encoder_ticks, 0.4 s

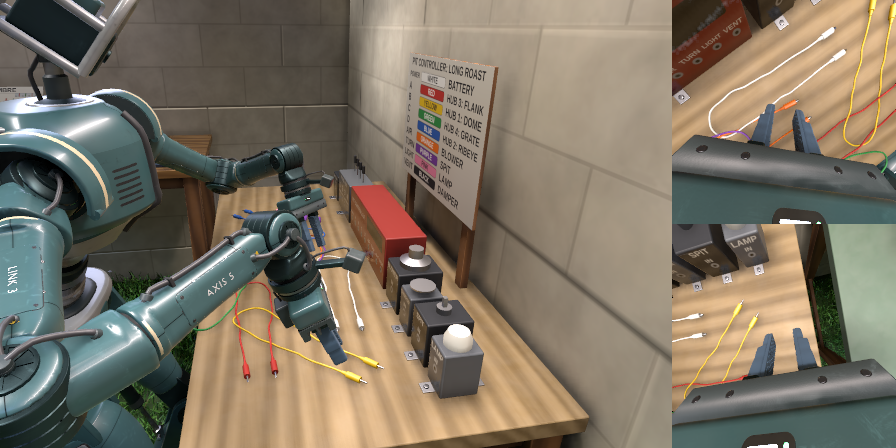R joints 43 70 -42 123 62 -83 45, 447 -317 142, 41 1 -91, 1 -100 0, 26. L joints 47 35 -48 112 57 -89 9, 471 100 110, 27 -31 -91, -75 -66 0, 26. Torso joints 404. Base. Camera 350 -854 579, 16 90 -40, 99 -17 1
2539,2847,1568,3450,2758,1107,2559,26,2587,2442,1496,3320,2701,1033,2148,26,404,0,0,2048

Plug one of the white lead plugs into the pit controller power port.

2539,2848,1568,3450,2759,1108,2558,26,2652,2309,1427,3164,2754,1064,1908,26,404,0,0,2048
